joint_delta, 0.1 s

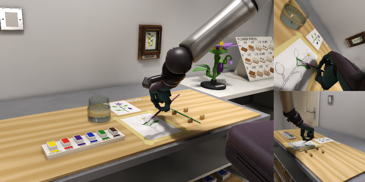R joints 10 48 56 118 70 -55 -89, 480 210 46, 11 -26 -96, 94 34 1, 0, tips 17 37 106, 19 53 109, 7 44 65, -10 42 58, -21 40 53. Torso joints 696. Base. Camera -306 469 359, 94 -20 -28, -19 -98 4

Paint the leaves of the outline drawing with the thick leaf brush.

R518490503522490507510501t500503499i501496498m500500501r500500500l501500500 B500500500
